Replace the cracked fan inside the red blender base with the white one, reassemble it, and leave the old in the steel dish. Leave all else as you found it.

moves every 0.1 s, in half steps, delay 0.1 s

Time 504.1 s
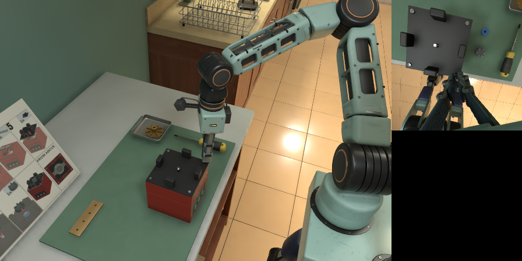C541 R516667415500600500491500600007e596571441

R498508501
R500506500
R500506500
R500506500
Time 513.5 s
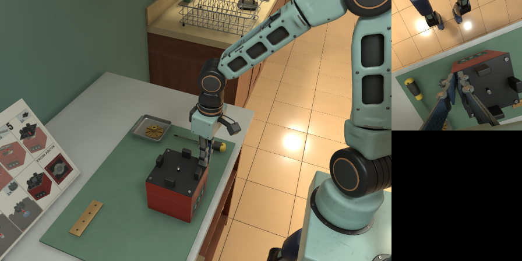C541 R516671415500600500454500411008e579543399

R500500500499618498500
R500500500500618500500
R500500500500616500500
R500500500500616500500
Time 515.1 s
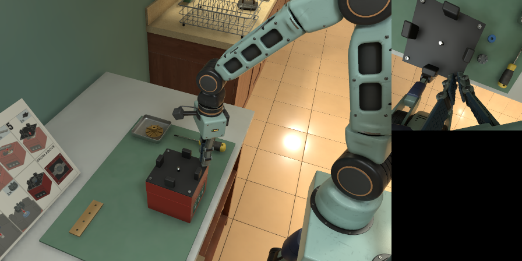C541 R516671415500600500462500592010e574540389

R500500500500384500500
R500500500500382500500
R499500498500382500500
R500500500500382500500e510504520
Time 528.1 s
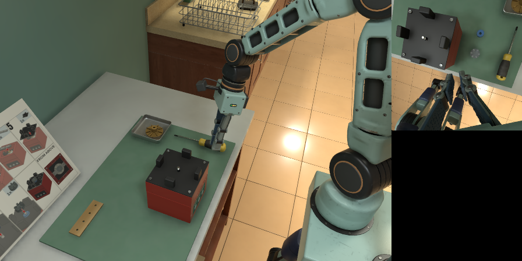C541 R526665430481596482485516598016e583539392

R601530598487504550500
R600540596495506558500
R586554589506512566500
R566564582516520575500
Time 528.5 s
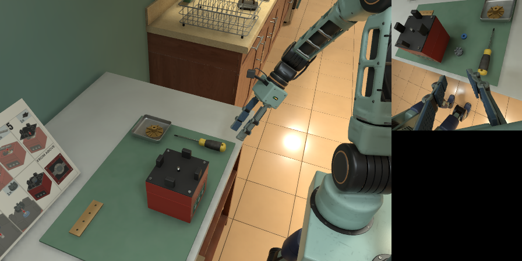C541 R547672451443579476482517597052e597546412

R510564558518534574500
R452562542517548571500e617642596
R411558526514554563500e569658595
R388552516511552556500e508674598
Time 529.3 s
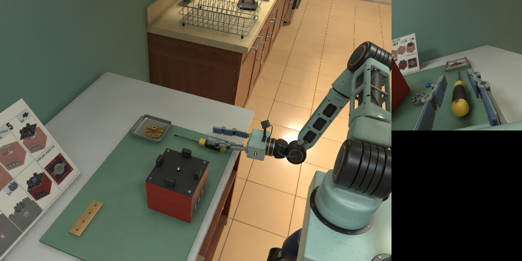C541 R528696465407508535536500593052e627608452

R492508495501500502500
hold
hold
R497500499
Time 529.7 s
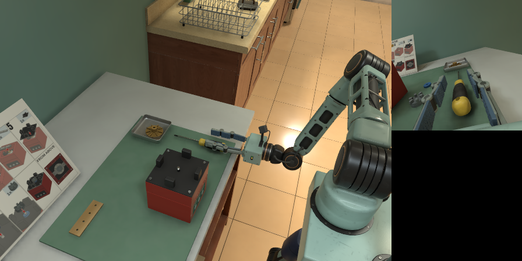C541 R526697465407506537537500593052e628615453

hold
hold
R497504499
R497512499
R500524500
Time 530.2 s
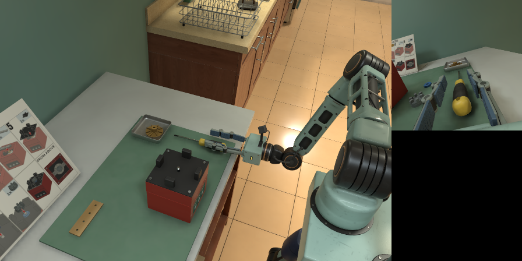C541 R526698465407506537537500593052e627615454

R500528500
R500524500
R500516500
R500508500
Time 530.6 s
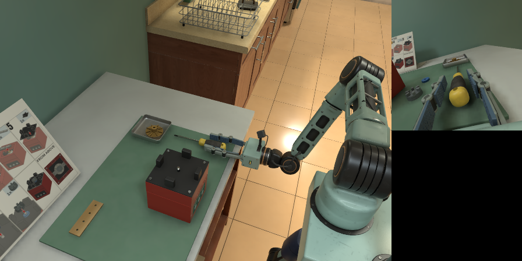C541 R526703465407506536537500593052e626620454

hold
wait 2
R500502500
R500506500
R500508500
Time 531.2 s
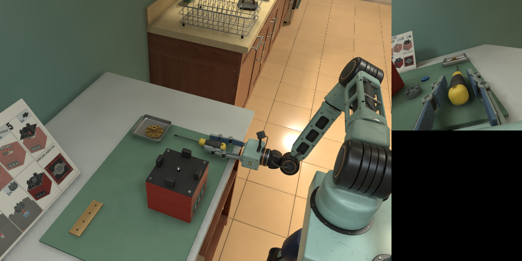C541 R526704465407506536537500593052e626621454

R500506500
R500506500
R501506502
R501508502
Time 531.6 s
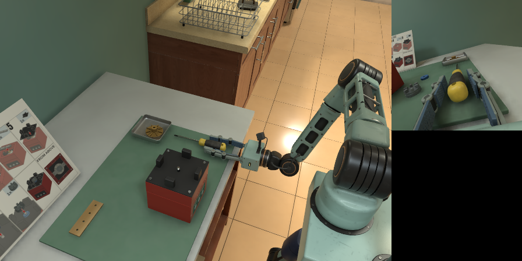C541 R526706465407506536537500593052e626623455

R500508500
R500500500
hold
hold
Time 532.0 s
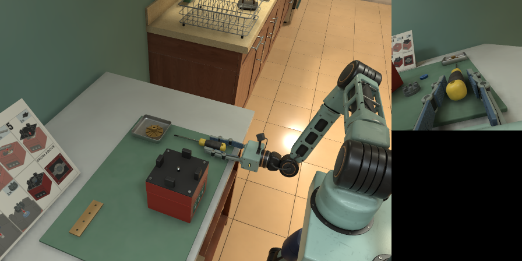C541 R526706465407505536537500593052e626624455

hold
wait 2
R499500498
R499498498500500500460
R500498500500500500460
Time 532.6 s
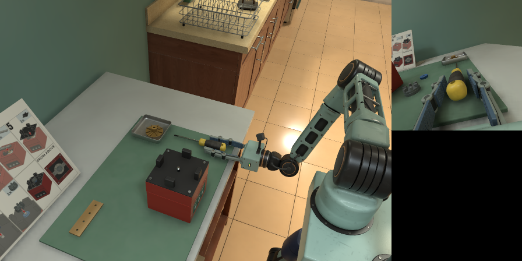C541 R526706465407506537537500593052e626623455

R501500502500500500460
R500500500500500500462
hold
hold
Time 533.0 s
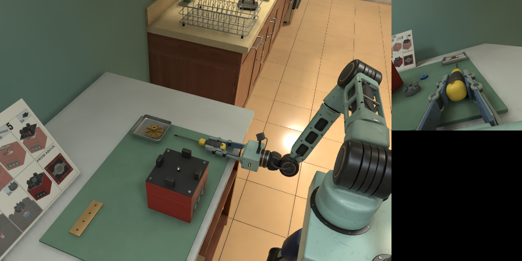C541 R526706465407506537537500593032e626623455

hold
R500496500
R500492500
R500486500
R500484500
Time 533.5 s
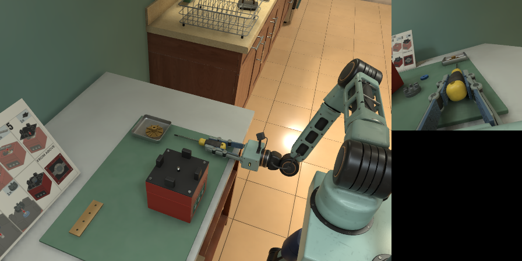C541 R526705465407506537537500593031e626622455

R500486500
R500490500
hold
hold
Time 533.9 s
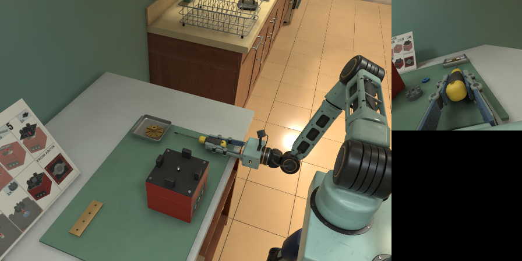C541 R526703465407506537537500593031e626619454

hold
R501480497508494493500
R502454495518484485500e496420491
R504428488530470473500e491368476
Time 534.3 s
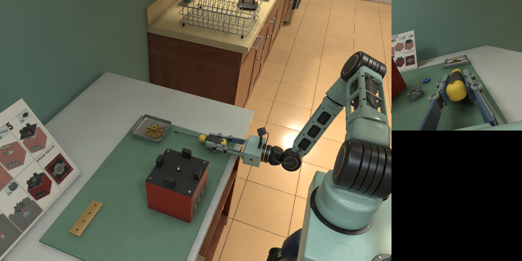C541 R526699465406508534533495594031e626616454

R505410481543458466500e470328456
R502394473553448464500e448312432
R498386467558442467500e439320410
R497380460561436470500e434340392
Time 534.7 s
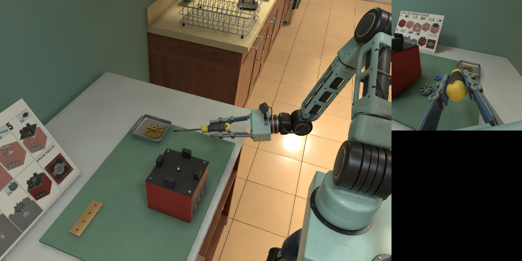C541 R527679460404526507496459591031e619582444

R493376455564428473500e432364381
R488382453567424478500e438396385
R481390452567420485500e448426400
R477400451563416491500e457450418
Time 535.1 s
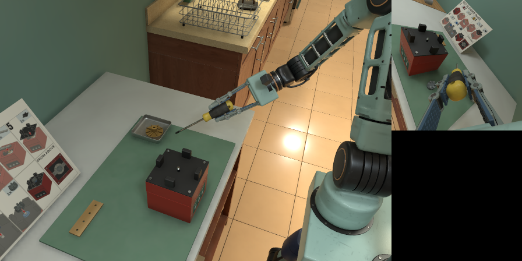C541 R526656452414548480450431553031e605551419

R474412450562414495500e465468437
R468424452559412498500
R465434454555410502500
R462446457552410506500
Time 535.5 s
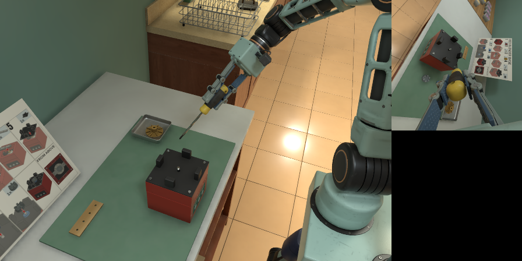C541 R520636441439568460435428477031e597542403

R459458460550408508500
R456466464547406510500
R453474467543406511500
R452484471539406513500
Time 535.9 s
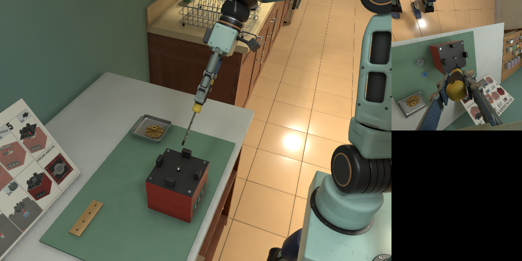C541 R510625432470585456485451414031e590542401

R453492473539404513500
R453498478537404513500
R452504482533402513500e465516520
R454510488530402512500e465518520
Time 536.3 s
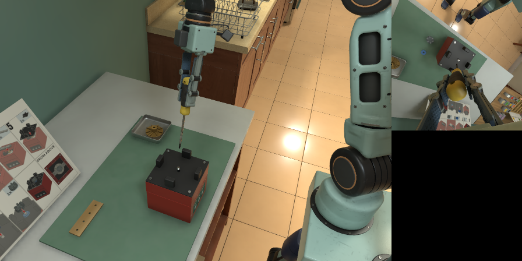C541 R500624426492595469555478419031e582544404

R458516493530402512500e468514512
R463520493530402512500
R468524495530404510500
R478524498524418508500
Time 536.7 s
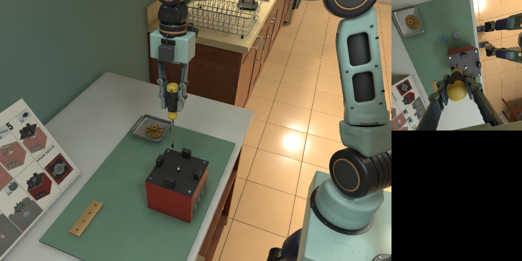C541 R491628425501599489597497477031e574547407

R487520501515442505500
R496516501508466503500
R499514503503486501500
R500510500
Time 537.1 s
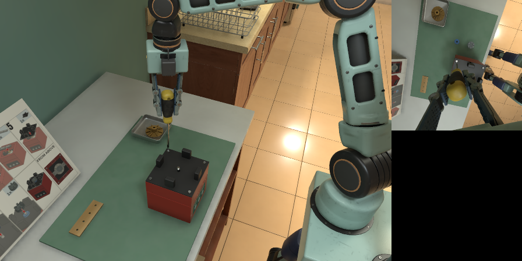C541 R488632425500600500599500515031e573548407

hold
hold
hold
R501502504
R501506508
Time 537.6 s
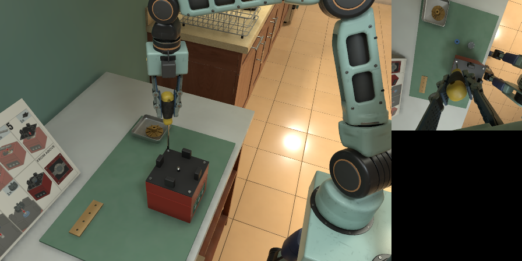C541 R488633425500600500599500515031e572548407

R500508511500516500500
R500508506500546500500
R500508500500568500500
R499508498500576500500
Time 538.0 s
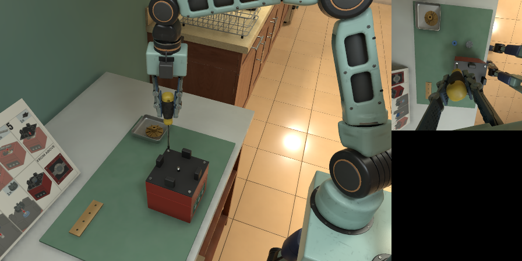C541 R488635426500600499600500492031e572548407

R500508500500578500500
R501510502500576500500
R502510499500576500500
R500508500500578500500
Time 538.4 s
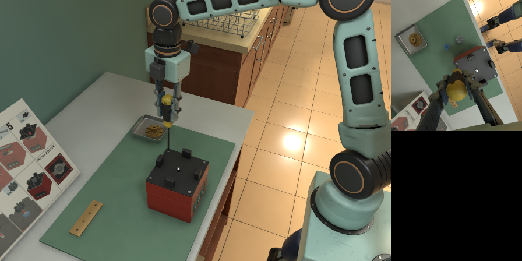C541 R488637427500600500579500438031e570547403

R500510500499578498500
R500510500499578498500
R500510500500578500500
R500510500500576500500
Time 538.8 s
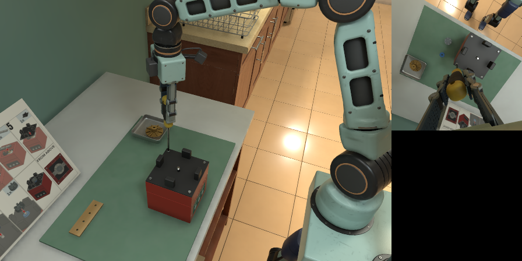C541 R488637426500600500530500405031e569546400

R501510502499578498500
R501510502499578498500
R501510502500578500500
R500510500500578500500
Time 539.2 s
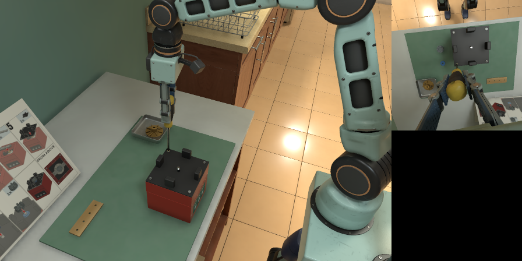C541 R488637427500600500472500404031e568545397

R500510500499570498500
R500510500499548498500
R498500501500496500500
hold
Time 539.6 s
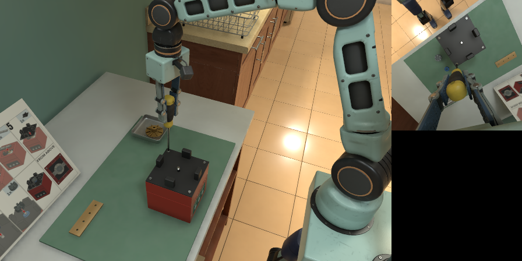C541 R488637427500600500437500423031e567545395

R498500501500490500500
R500500500
hold
hold
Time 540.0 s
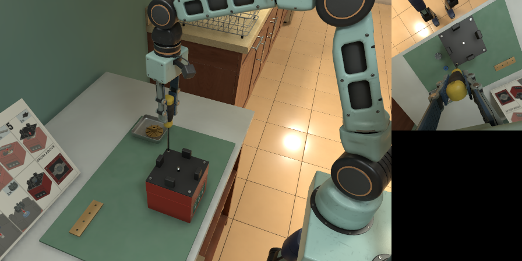C541 R488637427500600500444500417031e567545395

R500494500
R500486500501498502500
R502480495501484502500
R508478486502462499500
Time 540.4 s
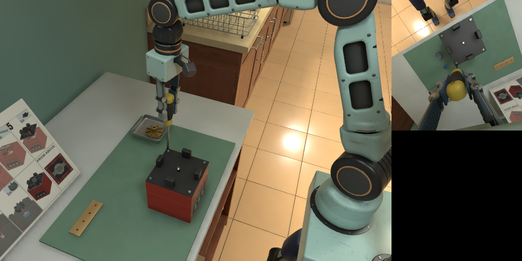C541 R488635426499600500445499416031e568544394

R514478469502434499500
R521478449500412500500
R527482438500400500500
R528488435501396497500
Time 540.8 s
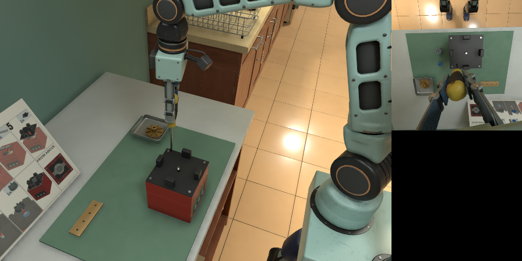C541 R492631418499600500497500400031e572542391

R527494436501396497500
R525498437499396498500
R527500436500396500500
R527502438500398500500
